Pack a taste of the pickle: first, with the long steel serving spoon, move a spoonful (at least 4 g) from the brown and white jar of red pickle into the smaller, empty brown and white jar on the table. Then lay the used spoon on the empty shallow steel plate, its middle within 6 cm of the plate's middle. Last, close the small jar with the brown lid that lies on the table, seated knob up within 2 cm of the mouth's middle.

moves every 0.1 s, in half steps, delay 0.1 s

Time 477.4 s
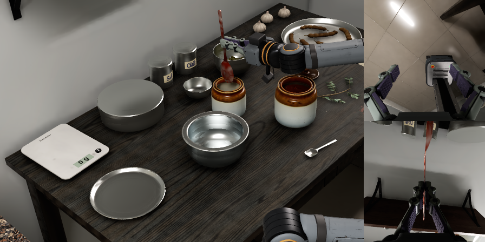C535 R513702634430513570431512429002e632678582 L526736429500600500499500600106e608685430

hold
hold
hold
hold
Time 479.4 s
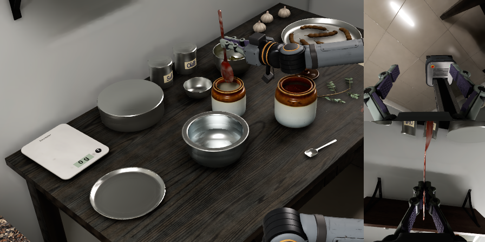C535 R513702634430513570431512429002e632678582 L526736429500600500499500600106e608685430

hold
hold
hold
hold
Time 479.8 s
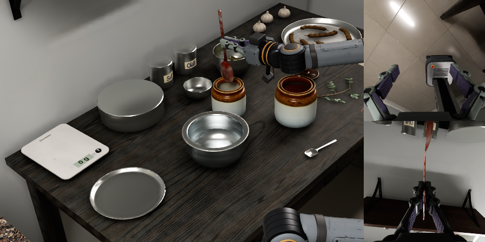C535 R513702634430513570431512429002e632678582 L526736429500600500499500600106e608685430

hold
hold
hold
hold
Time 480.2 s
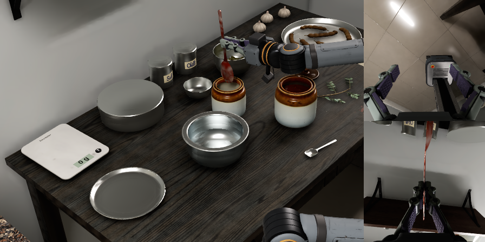C535 R513702634430513570431512429002e632678582 L526736429500600500499500600106e608685430

hold
hold
hold
hold
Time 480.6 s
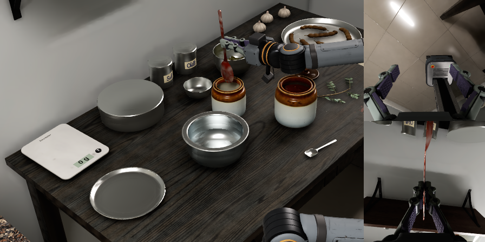C535 R513702634430513570431512429002e632678582 L526736429500600500499500600106e608685430

hold
hold
hold
hold
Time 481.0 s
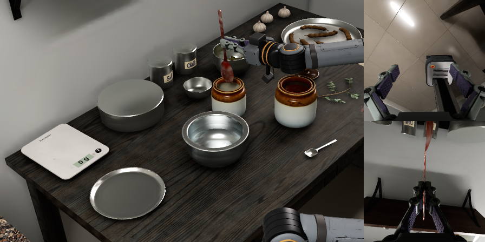C535 R513702634430513570431512429002e632678582 L526736429500600500499500600106e608685430

hold
hold
hold
hold
